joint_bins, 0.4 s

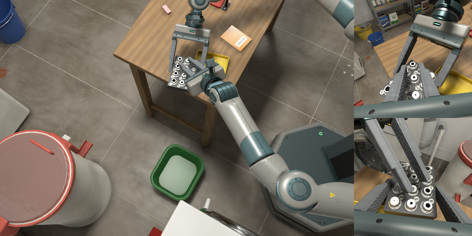R joints 66 78 -77 86 137 -54 104, 615 -468 58, 39 69 -61, 88 -48 1, 100. L joints 83 -20 -95 60 -106 28 -166, 608 -476 105, 23 -81 -54, -96 -28 0, 28. Torso joints 637. Camera 761 63 1136, -6 -32 -95, -96 26 -3

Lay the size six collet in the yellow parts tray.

128 128 128 128 128 128 128 177 123 127 125 125 127 124 124 56 128
